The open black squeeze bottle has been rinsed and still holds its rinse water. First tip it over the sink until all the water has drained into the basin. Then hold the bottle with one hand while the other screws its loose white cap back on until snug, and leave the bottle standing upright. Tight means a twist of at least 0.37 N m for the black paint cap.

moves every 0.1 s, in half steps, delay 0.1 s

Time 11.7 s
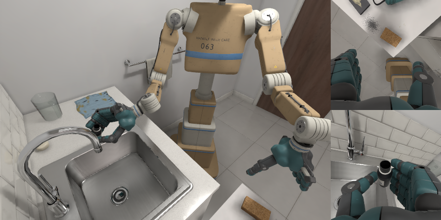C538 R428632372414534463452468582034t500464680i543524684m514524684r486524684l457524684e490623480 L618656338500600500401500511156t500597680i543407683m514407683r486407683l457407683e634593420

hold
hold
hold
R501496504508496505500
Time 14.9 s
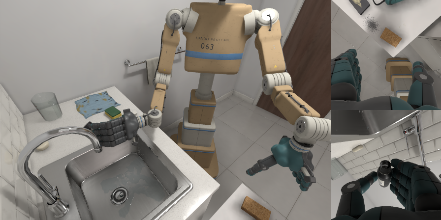C538 R428633372409497460538462416034t500464680i543524684m514524684r486524684l457524684e498626482 L618655337500600500401500511156t500597680i543407683m514407683r486407683l457407683e634593420

hold
R501496504500500500500
hold
hold
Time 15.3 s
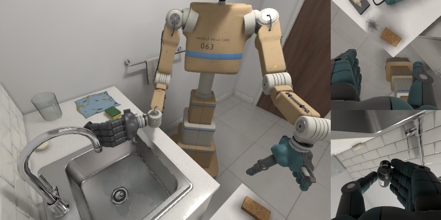C538 R428633372409496460539466415034t500464680i543524684m514524684r486524684l457524684e498626482 L618655338500600500401500511156t500597680i543407683m514407683r486407683l457407683e634593420

hold
hold
R513492502493498488500 L498486505495502504500t500494500i500506500m500506500r500506500l500506500
R524488502483496472500 L492476507492506507500t500489500i500511500m500511500r500511500l500511500
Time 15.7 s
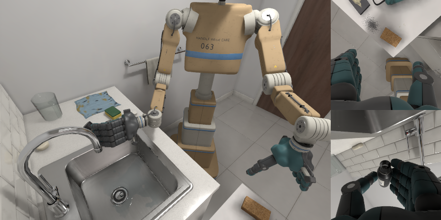C538 R428634372409497459539465415034t500464680i543524684m514524684r486524684l457524684e498626482 L618655337500600500401500511156t500596680i543407683m514407683r486407683l457407683e634593419

R537484504474494456500 L489466510489512510500t500488500i500512500m500512500r500512500l500512500
R547484502470490445500 L481458513486516514500t500490500i500511500m500511500r500511500l500511500
R552482498466484440500 L476454515483522519500t500490499i500511500m500511500r500511500l500511500
R551480494461482440500 L470454517483528523500t500490500i500511500m500511500r500511500l500511500
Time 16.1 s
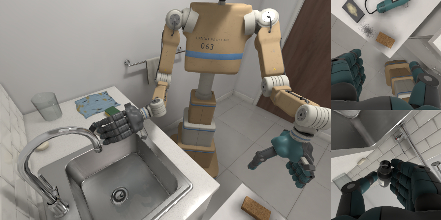C538 R436632372415520452527437427034t500464680i543524684m514524684r486524684l457524684e499627487 L614648339491599491402493521137t500584681i543421684m514421684r486421684l457421684e637599424

R549480493461480440500 L464458519482532526500t500490500i500511500m500511500r500511500l500511500
R550478492461480440500 L458460519481536530500t500490500i500511500m500511500r500511500l500511500
R553478494463480439500 L456464518482538532500t500490500i500511500m500511500r500511500l500511500
R556478495465480438500 L453466517482536534500t500490500i500511500m500511500r500511500l500511500
